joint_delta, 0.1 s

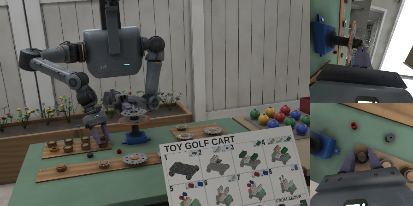R joints 96 36 -112 95 -46 -11 -63, 606 -133 31, 41 24 -88, 50 -87 0, 41. L joints 12 -8 -59 101 75 -13 -111, 534 2 135, 98 21 0, 0 0 100, 1. Torso joints 341. Base. Camera 1991 -169 581, -94 19 -28, 21 97 -6

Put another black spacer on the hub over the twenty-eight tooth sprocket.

R500500500500499500500490 L499501500498498502504499 B500500500
